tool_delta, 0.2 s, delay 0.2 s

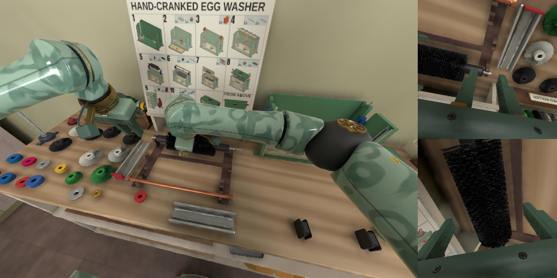R -71 354 352, -9 85 52, -15 50 -85, 105. L -229 283 316, 5 96 27, -98 0 18, 31. Base. Head 11 45. Camera 455, 0 71 71, 100 0 0

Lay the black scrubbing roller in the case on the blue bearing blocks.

R504500514500500501500 L500500500500500500500 B500500500
